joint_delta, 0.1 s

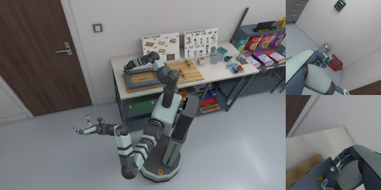R joints 144 11 -10 99 16 -8 15, 562 -384 881, 0 0 -100, 80 -60 0, 10, tips 14 23 90, 15 55 91, 5 37 62, -8 34 56. L joints 159 83 79 125 85 21 61, 462 397 1182, 93 -38 -5, -34 -88 34, 81, tips 13 10 103, 18 -89 104, 3 -89 105, -11 -90 102. Torso joints 600. Base. Camera -39 751 2081, 22 -60 -77, -92 -39 4

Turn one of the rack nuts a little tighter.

R486504501496498505501502t500500500i499504503m500500501r500500500 L498496499498498501502500 B500500500
